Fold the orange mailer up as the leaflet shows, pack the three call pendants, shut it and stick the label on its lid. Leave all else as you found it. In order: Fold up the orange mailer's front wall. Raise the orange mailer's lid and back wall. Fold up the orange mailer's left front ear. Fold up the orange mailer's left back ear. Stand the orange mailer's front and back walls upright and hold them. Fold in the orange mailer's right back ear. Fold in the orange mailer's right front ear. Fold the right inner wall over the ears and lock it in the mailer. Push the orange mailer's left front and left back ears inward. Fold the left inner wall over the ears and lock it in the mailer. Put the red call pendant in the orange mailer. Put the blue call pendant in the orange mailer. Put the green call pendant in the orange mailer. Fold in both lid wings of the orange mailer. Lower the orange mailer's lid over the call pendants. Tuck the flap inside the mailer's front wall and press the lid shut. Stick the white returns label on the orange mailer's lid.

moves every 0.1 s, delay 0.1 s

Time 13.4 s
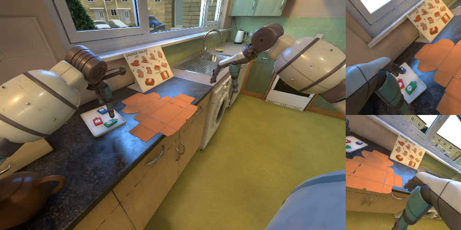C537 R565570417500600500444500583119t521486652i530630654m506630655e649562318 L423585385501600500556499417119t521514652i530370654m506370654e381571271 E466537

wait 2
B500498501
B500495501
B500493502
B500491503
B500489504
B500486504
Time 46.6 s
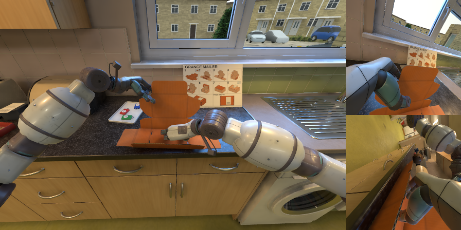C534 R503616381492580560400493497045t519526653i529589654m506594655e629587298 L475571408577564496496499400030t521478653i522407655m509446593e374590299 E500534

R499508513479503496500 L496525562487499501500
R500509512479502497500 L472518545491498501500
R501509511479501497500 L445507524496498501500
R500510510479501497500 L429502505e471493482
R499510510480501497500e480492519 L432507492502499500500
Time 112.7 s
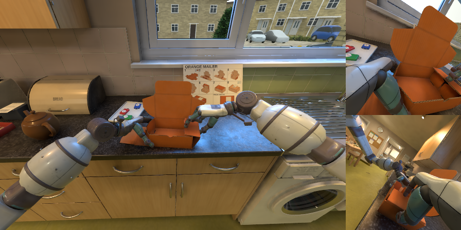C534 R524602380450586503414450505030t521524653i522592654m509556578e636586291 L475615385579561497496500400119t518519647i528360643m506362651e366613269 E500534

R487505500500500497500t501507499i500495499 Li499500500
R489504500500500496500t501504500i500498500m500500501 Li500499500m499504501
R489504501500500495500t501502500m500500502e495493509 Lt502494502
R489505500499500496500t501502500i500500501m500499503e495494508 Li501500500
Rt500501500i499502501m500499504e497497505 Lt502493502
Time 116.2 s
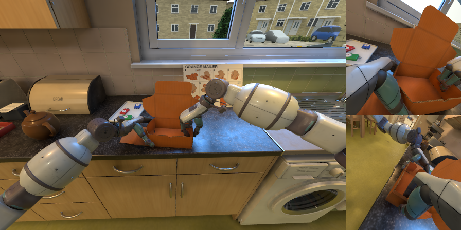C534 R522610379510600500401510507000t522543652i525570652m509557582e626566309 L476614385579561498497500400119t520518648i528359644m507361651e366613269 E500534

Rt503520493
Rt503521493i502487495
Rt503521492i502486494m500499499 Lt500493501i500501500m499505501
Rt503522492
R501505500t503518494i502489496m500499499 Lt499496500i500498498m499502500
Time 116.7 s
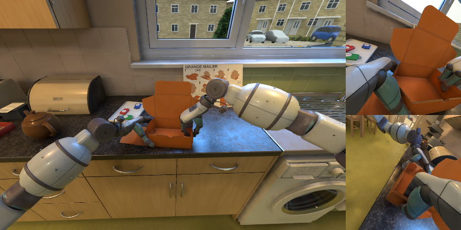C534 R522610379510600500401510507000t522544651i525569652m509557580e626566309 L476615384579561497497500400119t519517648i528359643m506360650e366613269 E500534

R501503500500500503500t502513496i501493498m500499499 Lt498499499i501496497m499501499
R501502500500500505500t502509498i500496499 Lt498500498i501496496m499501498
R502500500500500506500t502507498i500498499 Lt501502499m499501498
R502499499499501505500t502505499i500499499 Li499500500
R501498499500501505500i500496499 Lt501501500i500502502m499500500
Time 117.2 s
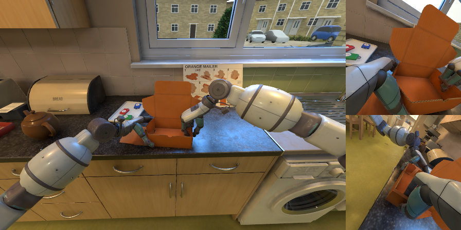C534 R523609379503600500400503508000t522545652i524572653m509556579e628568306 L476615384579561497497500400119t519519646i528355640m506359648e366613269 E500534

R501499500500500504500i500496499 Li500503503
R501503500t501504499 Lt498499500i500503503m500499500
R501507500i500497499 Lt496499500i500503502
R500509500t501503500 Lt499501500i500503502
R500512500i500498500 Lt500502500i500503502m501499500
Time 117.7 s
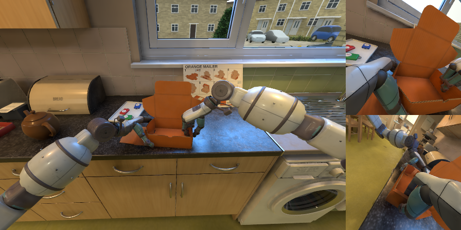C534 R523610379500600500400500507000t523544652i524571653m509556577e629569306 L476615385579561498497500400119t517519646i528359643m505358648e366613270 E500534

R500514500 Lt502503500i500503502
R501516500t501505499
R502519500t499506498e502504497 Lt500501500i500504502
R502521500t499506498
R502524500 Lt500501500i500504502
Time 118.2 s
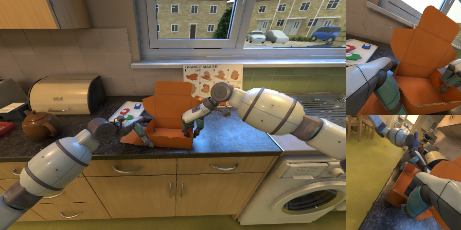C534 R522611380501600502400500507002t523541653i524571653m509556574e629569306 L476614385579561498497500400119t518522646i529359644m506357648e366614270 E500534

R502525500 Lt500501500i500505502
Lt501500500i499505502
Lt500499500i499506502
hold
Lt501500500
Rt499510498i500498499 Lt497500500i498506502
R503519499t501518495i502489496m500500508
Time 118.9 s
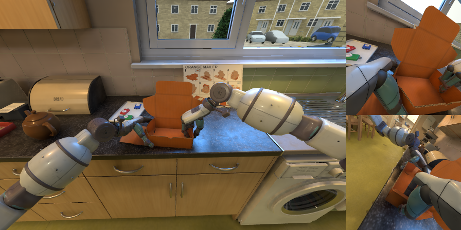C534 R522612380501600502400501507002t523540653i525570653m509556573e629569307 L476614385579561498497500400119t518522646i529360644m506357648e367614270 E500534

R503515499t502528490i504481492 Li498506502
R503510500t502529489i504480491m500500506 Lt498499500
R502506499t502529489i503480491 Li499506502
R502506499
Rt502529489
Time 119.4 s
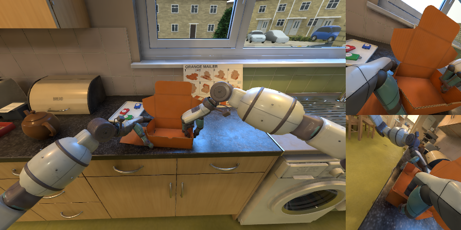C534 R522611379501600501400501507000t522542653i525566652m509556575e629569306 L476614385579561498497500400119t515522645i528362644m506357648e366614269 E500534

R502506500m500500504 Lt500498500
hold
Li500504501
Lt506500498i500502500m500498499
Lt507509494i501492495m500492494
Lt502512491i501485491m500490491
Lt497509492i502482489m500492492
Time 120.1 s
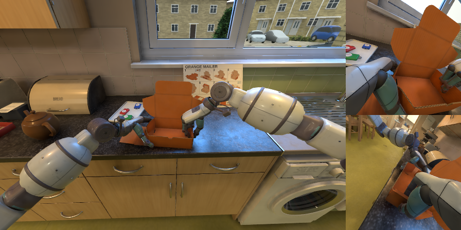C534 R523611379501600501400501507000t522543653i525566652m509556575e629569306 L476615385579561498497500400119t518529642i528355640m506351643e366614269 E500534

Lt502505495i501490494
Lt505503497i501497499
Lt507503499i500501503
R499506500 Lt506503499i500502503
L497500502499500498500t505502500i500503502
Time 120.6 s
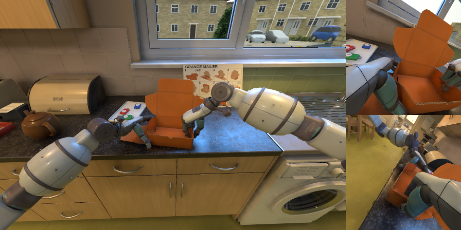C534 R523611379500600501400500508000t522543653i525566652m509556575e629569305 L475615385579561497497500400119t519537635i530345636m506347638e366613269 E500534

L488499504499502494500i500502501
L480498507499503490500
L476498508499504488500t499500501
L473497506499503491500t498499501e493497492
L466495504499502497500t498499501e486489491
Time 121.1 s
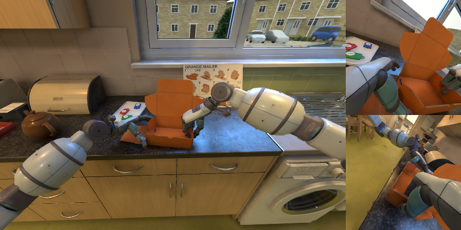C534 R523611379501600501400501508000t522543653i525566652m509556575e629569305 L467613387587549492492500400119t522538636i530347637m506347638e364613266 E500534

L460494501500500503500
L458493500500500505500
L458494500500500506500
L458494501500500506500
L458494501501500506500
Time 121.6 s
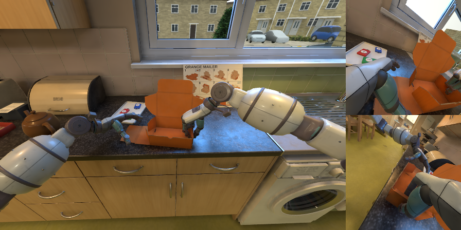C534 R523611379501600501400501508000t522543653i525566652m509556575e629569306 L446610387583555493492499400119t521538636i530347637m506347638e355605261 E500534

L459495500500500506500
L466495500500500505500
Rt501529488i503483492 L481498501
L494500501
hold
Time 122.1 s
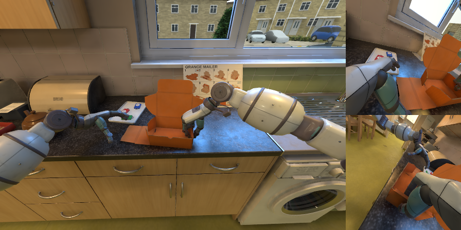C534 R523611379501600501400501508000t522543653i525566652m509556575e629569306 L433608387580560493492499400119t521538636i530347637m506347638e350600258 E500534

hold
hold
hold
L500500500
L500499499
hold
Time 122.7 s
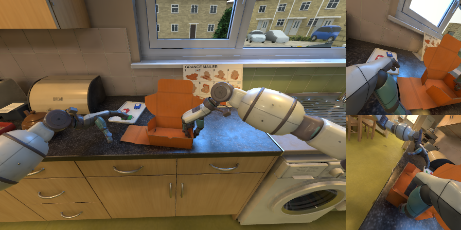C534 R523611379501600501400501508000t522543653i525566652m509556575e629569306 L433607386579560493492499400119t521538636i530347637m506347638e350599258 E500534

hold
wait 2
Lt500497503i498504504m499511503
Lt502491508i496511510m499549504
Lt501484512i494516512m501584480
Lt497480512i494514509m503580458
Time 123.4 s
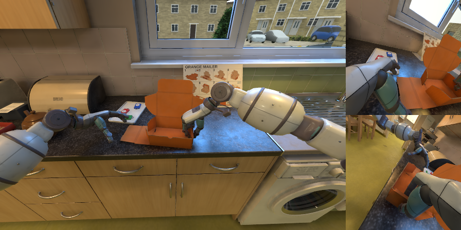C534 R523611379501600501400501508000t522543653i525566652m509556575e629569306 L433607386579560493492499400119t523529644i526356646m506398640e350599258 E500534

Lt500485508i496514507m503548454
hold
Lt501497501
Lm500501496
Lt499497501i500503501
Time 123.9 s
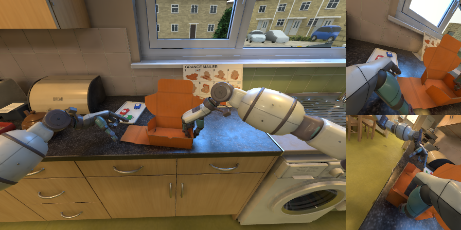C534 R523611379501600501400501508000t522543653i525566652m509556575e629569306 L433607386579560493492499400086t522515652i522370653m509446594e350599258 E500534

R499509500499500500500 L503501501t500494502i500506502m500500499
R499511500499500499500 L506501502t500491502i499508502
R498513500499500498500 L508501502500501501500t500490501i499510501
R498515500498500498500t502528489i503482492 L508502503t500489500i500510500
R498517500498500498500 L508502502t500491499i500510499
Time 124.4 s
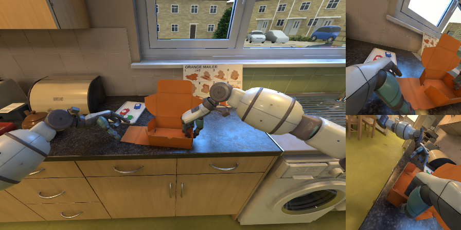C534 R522612380504600501400503508000t522543653i525566652m509556574e628569307 L435607387579561492491499400067t521501654i521383655m509446593e351600260 E500534

R498519500498500498500 L508502503500500501500t500491500i500510500
L508501503t500491500i500510500
L508502504t500490500i500511500
L508502504t500490500i500511500
L508502504500500501500t500490500i500511500
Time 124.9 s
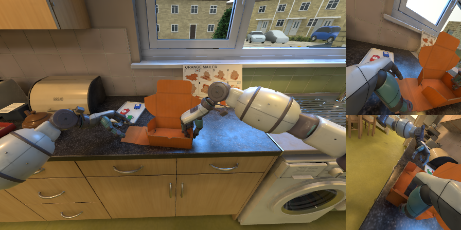C534 R522612380506600501400505508000t522543653i525566652m509556574e627568308 L439608387578562492491500400044t521487653i521400654m509446593e352601262 E500534

L507502504t500490500i501511500
L507502503t500491500i501511500
L508502503t500491500i501511500
L508502503500500501500t500490500i500504500
L508502504t500490500i500505500
